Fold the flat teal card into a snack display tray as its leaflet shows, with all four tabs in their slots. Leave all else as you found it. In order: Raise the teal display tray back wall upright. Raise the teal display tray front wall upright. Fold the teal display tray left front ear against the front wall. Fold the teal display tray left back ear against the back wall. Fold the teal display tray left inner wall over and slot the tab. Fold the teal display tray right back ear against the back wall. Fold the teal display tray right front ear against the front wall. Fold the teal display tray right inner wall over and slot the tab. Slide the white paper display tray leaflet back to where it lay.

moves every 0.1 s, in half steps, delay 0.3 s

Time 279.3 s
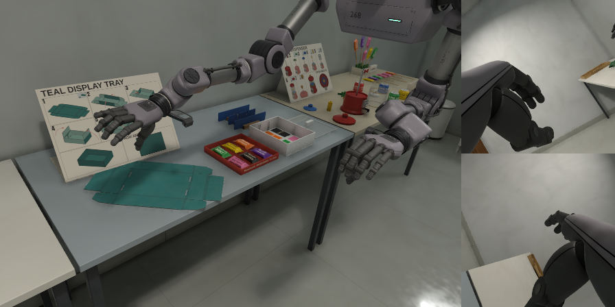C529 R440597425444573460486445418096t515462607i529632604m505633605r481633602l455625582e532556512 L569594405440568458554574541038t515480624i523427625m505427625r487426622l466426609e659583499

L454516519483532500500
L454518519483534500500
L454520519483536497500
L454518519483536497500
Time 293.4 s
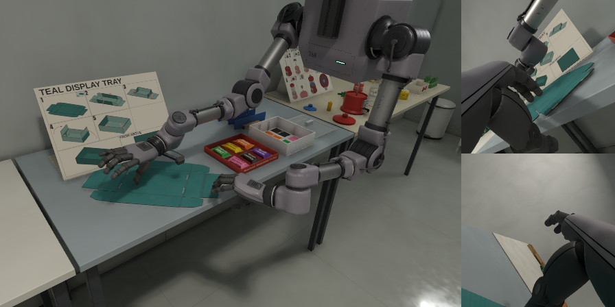C529 R433634440444568452482434427096t515462607i529632604m505633605r481633602l455625582e523595532 L506650453439574527565567463066t515494625i524413625m505413625r486413622l463413609e612620477

R506524494 L491526508
R500522500 L499522501
R500516500497498500500 L500518500
R507516499t502500500 L506516494499500499500i500501500
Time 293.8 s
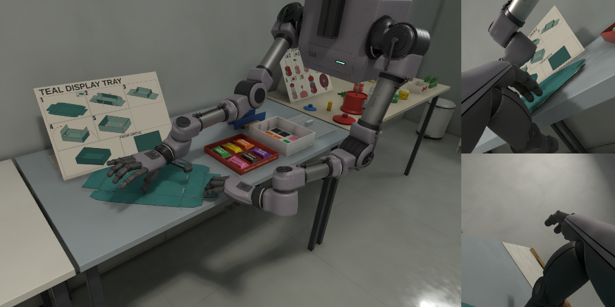C529 R438639435444567451483433428096t515462607i529632604m505633605r481633602l455625582e522593530 L501656457441575529565566462066t515494625i524413625m505413625r486413622l463413609e607620478

R514514500497498500500 L511514492i500503500m500504500
R524512499t506500501 L519510488i499506500m500506500
R530508496t508500501 L523510483i499507501m500508500
R531506492t511499501 L524510482i499509501m500509500
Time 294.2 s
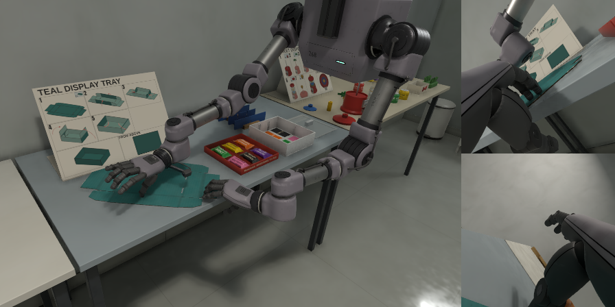C529 R437640433445569453482435426096t510462606i529632604m505633605r481633602l455625582e517587528 L500658457440574529564567463071t515494625i525408625m505408625r486412622l463413609e608619477

R533506494t513499501 L524510482i499510501m500510500r500501500
R531506495t514499501 L524510485i499511501m500511500
R531508495t514499500 L523510486i499511500m500512499
R527510496t514499500 L519512490i499512500m500512499
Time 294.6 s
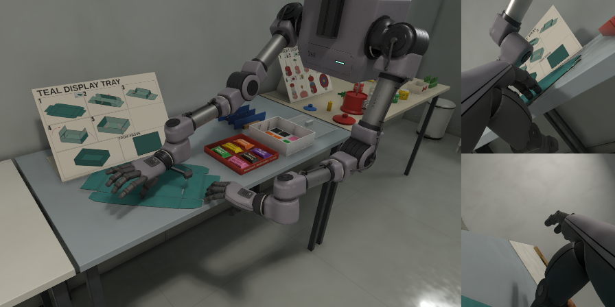C529 R439641430445569453483436425096t509463606i529632604m505633605r481633602l455625582e517586527 L503658454440574529564567463071t515494625i525408625m505407625r486412622l463413609e610620474

Rt515499500 Lm500512499
Rt515499500 L513514499i499511500m500512499
Rt515499500 Li499511500m500512499
Rt515499500 Li499511500m500512499
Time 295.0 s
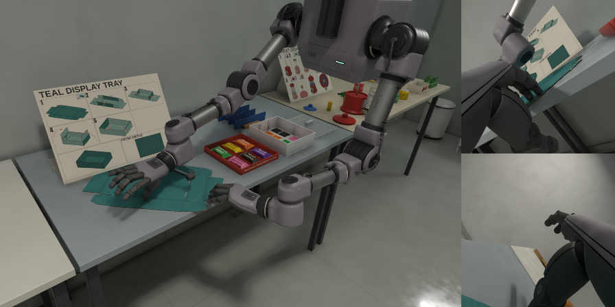C529 R441640428445569453484435425096t512462606i529632604m505633605r481633602l455625582e516585527 L505658451440574529564567463068t515494625i524411625m505410625r486412622l463413609e611619473

Lm500512499
Li499511500m500513499
R523512506t515500500 Li499511500
Li499511500m500513499
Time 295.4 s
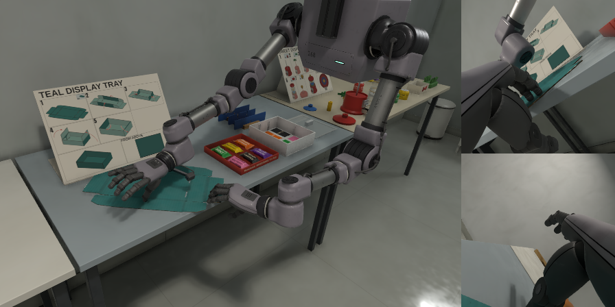C529 R441640428445569453484436425096t514462606i529632604m505633605r481633602l455625582e515584527 L504657452439574529564567463067t515494625i524412625m505411625r486412622l463413609e611619473

hold
Li499511500m500513499
hold
hold
Lm500513499
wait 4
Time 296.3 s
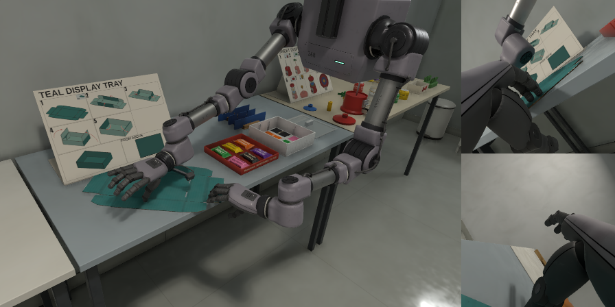C529 R441640428445569453484436425096t515462606i529632604m505633605r481633602l455625582e515584527 L504657452439574530564568463066t515494625i524413625m505412625r486412622l463413609e611619473

hold
Li499510500
R524512508 L516514499t500499500i500504500m500505500r500502500l501503500
R522504509 L516506499499498496500t500495500i500501500m500502500r501506500l501506500
R518490510 L514498497499496499500t500492500i500501500m500501500r501509500l502508500
R517478512t511500500 L513488499t500490500i500501500m500500499r501510500l502509500
R497472520494506500500t507499499 L503484500499492504500t500500499i500502500m500501500r500501500l500499500
R462476539499506504500t496499500 L492484500501484516500t500495499i500506500m500504500r500499500l500498500
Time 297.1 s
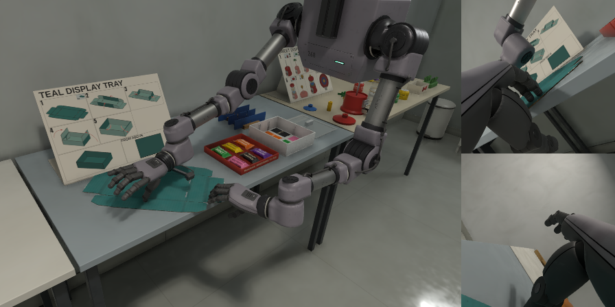C529 R441639428445569452484435425096t520462607i529632605m505633605r481633602l455625582e520588526 L505657451439574529564567463063t515491625i524413625m505413625r486417622l465418609e612620473

R438484554503506506500t491500500 L489490503502478523500t500494499i499507500m500505500r500499500l500498500
R434492561506506503500t489500500 L491494503502474526500t500499500i500501500m500501500r500504500l500502500
R435492557506506503500t492500500 L494496503502474526500t500499501i500502500m500503500r500505500l501504500
R437494555506504503500t495500500 L494494500502474526500t500498501i500505500m500506500r500504500l501504500
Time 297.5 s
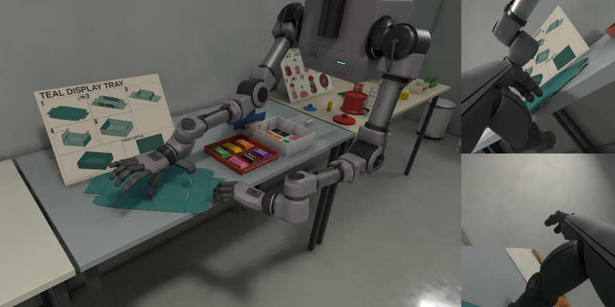C529 R437635434444568453483434427096t526462607i529632604m505633605r481633602l455625582e523593529 L505654451432569523562572469053t515484624i524417625m505415625r486421622l465420610e616621477

R432494557506504503500 L490494501501476524500i500505500l501504500
R434496558507506502500 L484492507500482517500t500498500i500505500m500505500r500501500
R432494557507506502500 L484486507501488510500i500504500m500505500
R435496554506504503500 L490478504t501488497i500506499m500503499
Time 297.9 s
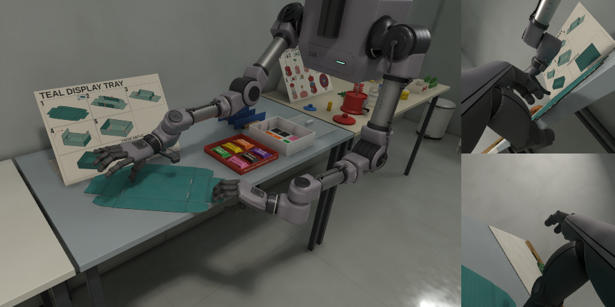C529 R423633447441569458482437424096t516463607i529632604m505633605r481633602l455625582e515592535 L503652451417555510552583482045t515481625i523422625m505421625r487425622l466424610e620622481

R438496554506504503500 L497472500t499500500i500501500m500501500
R447500549 L500470500t500503500m500501500
R461506537504502501500 L499474504
R474508525e453444512 L491486511499500501500t500502500
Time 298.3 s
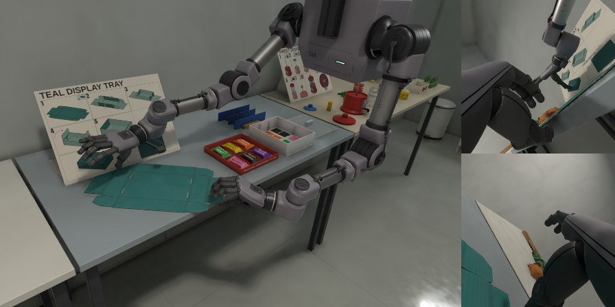C529 R409632460438569463480440422096t515463607i529632604m505633605r481633602l455625582e506586540 L500648451413549504548586486032t516474623i523428625m505426625r487426622l466426610e620622484

R487506515e460444508 L488496517497496503500
Re479466507 L485500522491490505500
L487502527487484510500
L488502528484482510500
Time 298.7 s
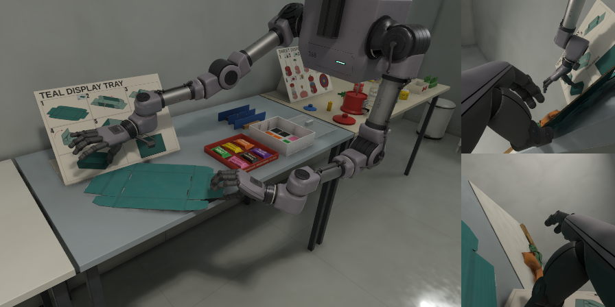C529 R401633467437569466479442421096t515463607i529632605m505633605r481633602l455625582e496575542 L499644453413549503548587485039t515480624i523426625m505427625r487426622l466426610e619622488

L488502522486484508500
R500500500 L491500511493490504500
L497500503
hold
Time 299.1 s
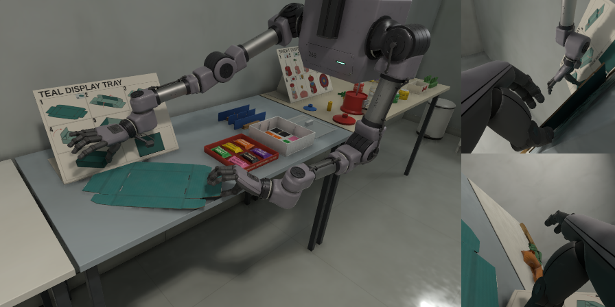C529 R401633468437570466479442421096t515463607i529632604m505633605r481633602l455625582e495574543 L496643458410543488544588482039t515480624i523426625m505427625r487426622l466426610e618622496

hold
hold
hold
hold
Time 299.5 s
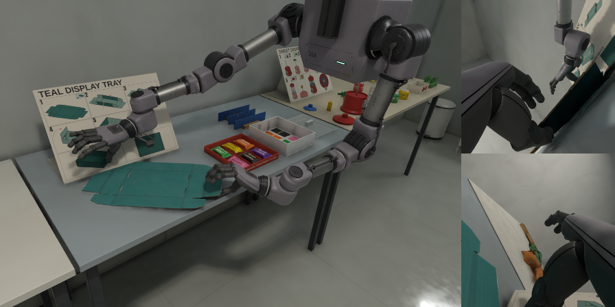C529 R401633468437570465479442421096t515463607i529632604m505633605r481633602l455625582e495574543 L496643459410542485544588482039t515480624i523426625m505427625r487426622l466426610e618622497

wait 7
R500500500499500501500 L500502500t500497500i500503500m500502500r500503500l501503500
L500504500499500501500t500496500i500505500m500504500r500505500l501504500
R500500503500500503500 Lt500496500m500504500r500505500l501504500
R500500503 L499502501t500496500i500505500m500504500r500505500l501505500
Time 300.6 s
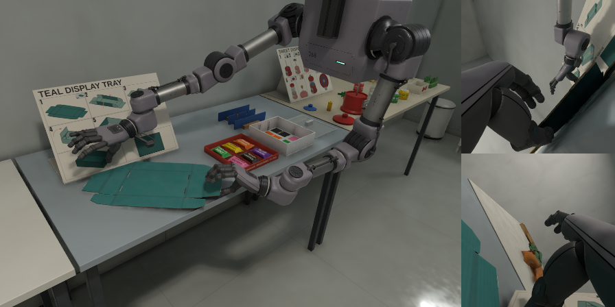C529 R401633468437569465479442421096t515463607i529632604m505633605r481633602l455625582e495575543 L496644459410542485544588482037t515479624i523427625m505427625r487427622l466427610e618622497

R500500503499500501500 L499504501t500496500i500505500m500504500r500505500l501505500
R501500501497500503500 L500504503t500496500i500505500m500504500r500505500l501505500
R501502501 L501504501t500496500i500505500m500504500r500505500l501506500
R500500503500498503500 Lt500496500i500505500m500504500r500505500l501506500
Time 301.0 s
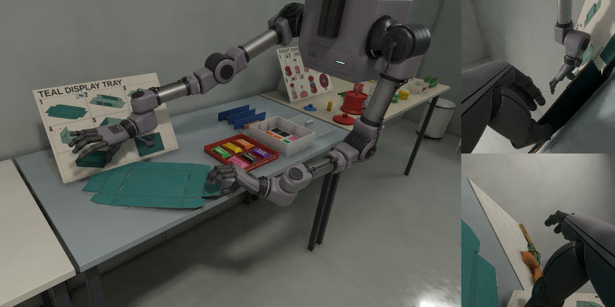C529 R401633468436568465480441422096t515463607i529632604m505633605r481633602l455625582e496576543 L496644459410541485543588481027t515475624i522434625m505433625r488434622l468433610e617622496

R497498503500498503500 L499504501t500496500i500505500m500504500r500506500l501506500
R499498501499500504500 Lt500496500i500505500m500504500r500506500l501506500
L499504501t500495500i500505500m500504500r501506500l501506500
R501502501499500501500 Lt500495500i499505500m500504500r501506500l501506500
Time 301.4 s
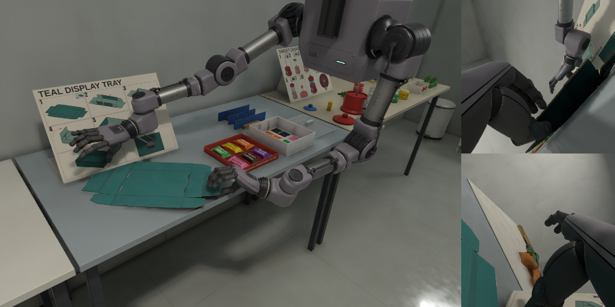C529 R401633469435566464482440422096t515463607i529632604m505633605r481633602l455625582e496578545 L496645459410541485543588481017t515471624i522440625m505438625r488440622l469440610e617622496

R499498501499500504500 L500504500t500495500i499506500m500504500r500505500
Lt500495500m500504500
R500500503499498501500 L499504501t500494500m500504501
R500500503499498501500 Lt500500499m500505500
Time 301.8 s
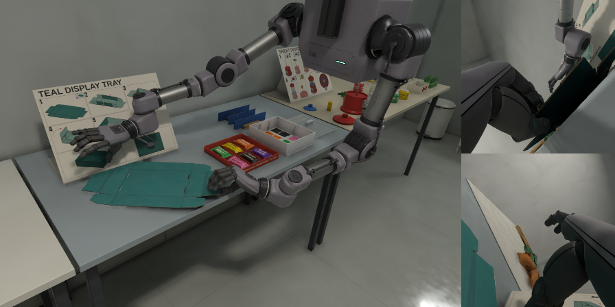C529 R401633469433565464483439423096t515463607i529632604m505633605r481633602l455625582e497579545 L496646459410541485543588481006t515466625i521446626m505443625r489448622l471447610e617622496

Lt500497499i500503499m500500499r500501500l500501500
R500500500499500501500 Lt502483494i499511496m500502498r500504500l501503500
Lt504469487i499517493m500505497
Lt505463481i498522489m500508496
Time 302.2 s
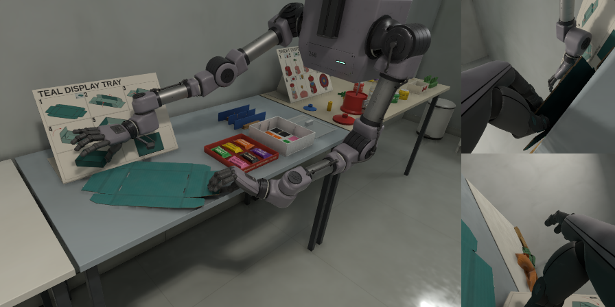C529 R401633469432563463485438423096t515463607i529632604m505633605r481633602l455625582e497579546 L495646459410541485543588481002t515465625i521448626m505448625r489449622l471448610e617622495

Lt505467482i498525487r500506497
L503500500t505467482i498526487m500507496r501507496
L513500496
L521500493
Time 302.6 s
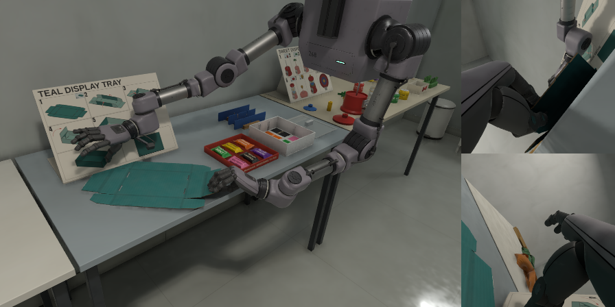C529 R401633469432563463485438423096t515463607i529632604m505633605r481633602l455625582e497580546 L495646459410541485543588481000t515459624i521447626m505449624r489452622l472451610e617622495

L526500492
L528500492
L530500493
Rt496500500 L531500492
